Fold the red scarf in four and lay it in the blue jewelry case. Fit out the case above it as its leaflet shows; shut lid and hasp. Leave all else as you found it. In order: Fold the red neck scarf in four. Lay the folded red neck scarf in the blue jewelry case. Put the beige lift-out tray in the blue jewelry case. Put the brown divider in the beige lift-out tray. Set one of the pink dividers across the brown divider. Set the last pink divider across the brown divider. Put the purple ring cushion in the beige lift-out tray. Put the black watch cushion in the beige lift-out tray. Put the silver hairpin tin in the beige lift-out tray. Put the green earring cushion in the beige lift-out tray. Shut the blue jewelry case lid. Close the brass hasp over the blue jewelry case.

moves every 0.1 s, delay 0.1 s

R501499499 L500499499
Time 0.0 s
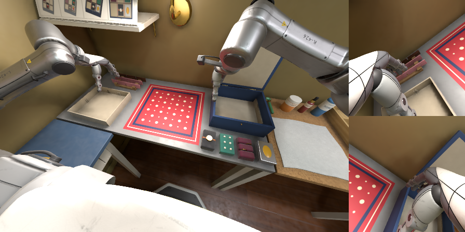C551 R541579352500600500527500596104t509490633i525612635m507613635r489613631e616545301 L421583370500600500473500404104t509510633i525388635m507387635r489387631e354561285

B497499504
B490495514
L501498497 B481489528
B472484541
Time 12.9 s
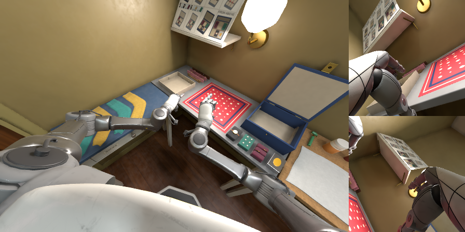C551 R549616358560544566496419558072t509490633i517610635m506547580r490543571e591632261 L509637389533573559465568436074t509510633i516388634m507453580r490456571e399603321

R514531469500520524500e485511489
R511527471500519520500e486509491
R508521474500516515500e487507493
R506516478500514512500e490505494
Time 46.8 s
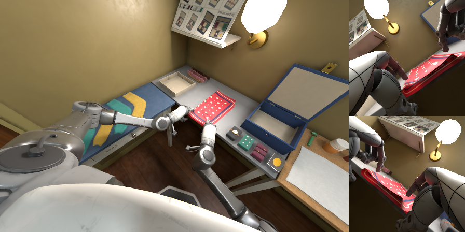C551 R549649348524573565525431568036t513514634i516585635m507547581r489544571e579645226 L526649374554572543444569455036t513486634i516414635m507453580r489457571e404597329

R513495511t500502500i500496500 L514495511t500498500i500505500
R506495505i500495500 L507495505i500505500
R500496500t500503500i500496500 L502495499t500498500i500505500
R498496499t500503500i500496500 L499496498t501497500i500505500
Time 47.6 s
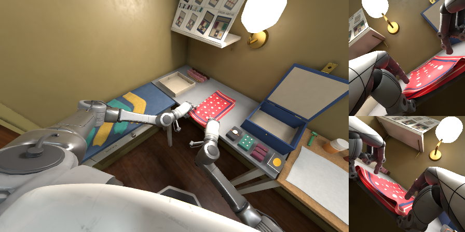C551 R552646352524573565525431568024t514521634i516575635m507547581r489544571e581644229 L530646377554572543444569454024t514480634i516425636m507453580r489457571e409597331

R497499499t501504500i500496500 L498499497t501495500i500506500
R498499499t501504500i500496500 L498499497t501495500i500506500
R498499498t501504500i500496500 L498499497t501496500i500506500
R498500498t501504500i500496500 L498499497t501496500i501506500
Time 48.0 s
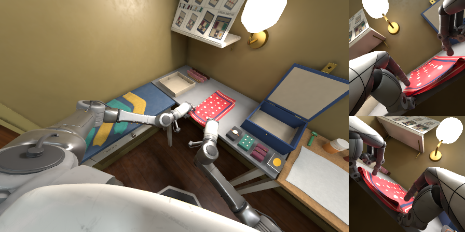C551 R551646352524573565525431568017t514525634i516570635m507547581r489544571e580644230 L529646377554572543444569454015t515474634i517433636m507453580r489457571e408597331

R497500498t500504500i500496500 L499499497t501496500i501506500
R497499498t501504500i501495500 L499499497t501495500i501506500
R498499498t501504500i501495500 L498499497t501495500i501506500
R498499499t501504500i501495500 L498499497t501495500i501506499
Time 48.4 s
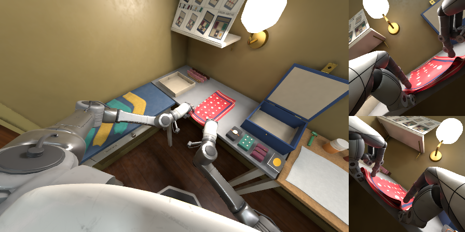C551 R550646351524573565525431568010t515530634i517565635m507547581r489544571e579644229 L528646376554572543444569454007t515469634i518440636m507453580r489457571e407597330

R498499499t501504500i500495500 L499499497t501496500i501506499
R498499499t501504500i500495500 L499499497t501496500i500505499
Rt500504500i500495500 Lt501496500
Rt501504501i501495500 Lt501496500i500503499
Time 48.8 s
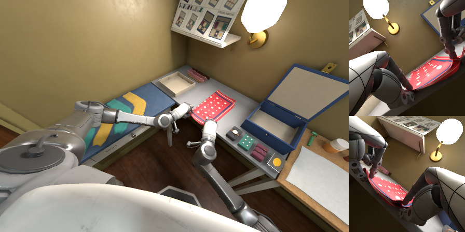C551 R549646351524573565525431568002t516535634i517559636m507547581r489544571e578645230 L528646375554572543444569454000t516464634i518446635m507453580r489457571e406597330

Rt501504500i501495499 Lt501495500
Rt501505500i501495499 Lt501495500
Rt501506500 Lt501494500
Ri500497499 Lt501493500
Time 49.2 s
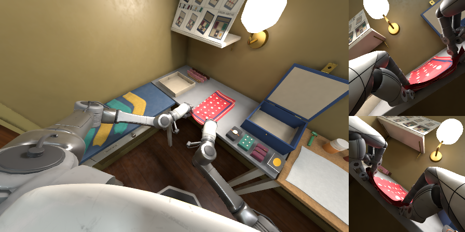C551 R549646351524573565525431568000t517539635i518555635m507547581r489544571e578645230 L528646375554572543444569454000t517461635i518445635m507453580r489457571e406597330

R502500499t501507500e504500503 Lt501493500
Rt501508499 L501499499t501489496i501508497e502497503
Rt501511497i501492498m500500499 Lt503474489i505524489m500500497r500499498
Rt503525490i504477490m500500497r500500498 Lt505462480i508537479r500500497
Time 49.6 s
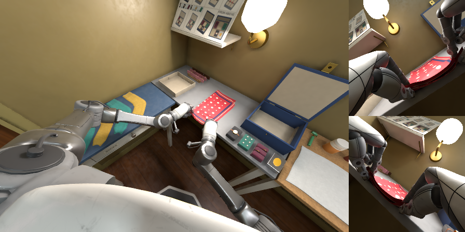C551 R549646351524573565525431568000t517541636i518557636m507547581r489544571e579644230 L528646375554572543444569454000t517459636i518444636m507453580r489457571e406596330

Rt505538481i508463480m500500496r500500497 Lt506458478i509540476m500500496r500500497
Rt506543477i509461476r500500497 Lt506458478m500500497r500500497
Rt506543477i508461476m500500497r500500497 Lt506458478m500500497r500500497
R501499499t506543477m500500497r500500497 Lt506458478m500500497r500500497
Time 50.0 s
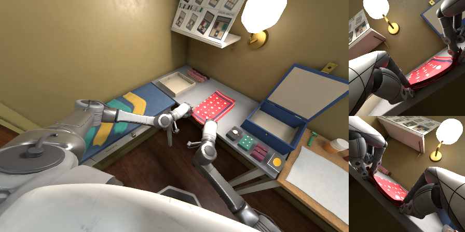C551 R549646351524573565525431568000t517541636i518555636m507548577r489544568e579644230 L528646375554572543444569454000t517460635i518445635m507453575r489457567e407596331

Rt506543477m500500497r500500497 Lt506458478m500500497r500499497
Rt506543477m500500497r500501497 Lt506458478m500500497r500499497
Rt506543477m500500497r500501497 Lt506458478m500500497r500499497
Rt506543477m500500497r500501497 Lt506458478m500500497r500499497
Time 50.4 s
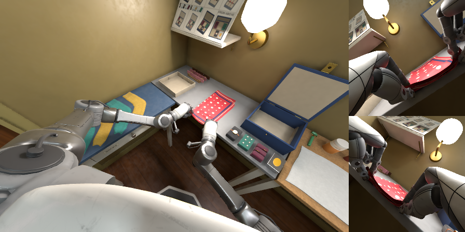C551 R549646351524573565525431568000t517541636i518555636m507548573r489544564e579644230 L528646375554572543444569454000t517460635i518445635m507453571r489456563e407596331

Rt506543477m500500497r500501497 Lt506458478m500499497
Rt506543477m500500497 Lt506458478r500499499
Rt506543477m500501497r500501499 Lt506458478r500498499
Rt506543477r500501499 Lt506458478
